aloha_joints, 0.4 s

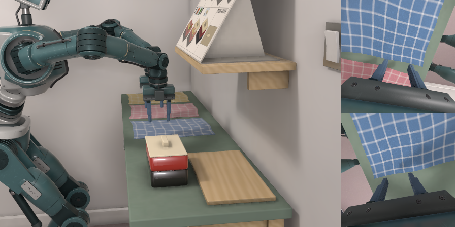R joints 108 47 -120 96 -76 69 -43, 487 -240 874, 0 7 -100, 100 -7 0, 55. L joints 102 8 -113 76 -70 69 -32, 499 -8 869, -1 -7 -100, -100 7 1, 53. Torso joints 333. Base. Camera 272 -1786 1281, 16 96 -24, 99 -17 -2
[1.773, 0.143, -1.979, 1.332, -1.226, 1.203, -0.556, 0.48, 1.882, 0.813, -2.090, 1.677, -1.330, 1.213, -0.743, 0.50, 0.333, 0.000, 0.000, 0.000]

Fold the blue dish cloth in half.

[1.664, 0.050, -1.978, 1.054, -1.228, 1.219, -0.716, 0.48, 1.768, 0.713, -2.070, 1.457, -1.315, 1.175, -0.852, 0.50, 0.333, 0.000, 0.000, 0.000]
